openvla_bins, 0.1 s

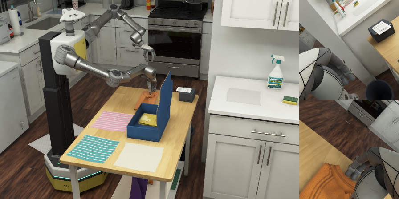R 8 -66 2851, -2 93 37, 20 -35 91, 49, tips 13 18 134, 25 84 135, 7 84 135, -11 84 131. L -1 -336 2963, 9 90 43, -97 -1 22, 26, tips 15 -29 134, 25 -72 136, 7 -72 135, -11 -72 131. Base. Camera 1245, 0 -89 -45

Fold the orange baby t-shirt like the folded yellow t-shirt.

128 128 128 128 128 128 121 128 128 128 128 128 128 128 128 128 128 128 128 128 128 128 128 128 128 65 128 128 128 128 128 128 128 128 128 128 128 128 128 128 128
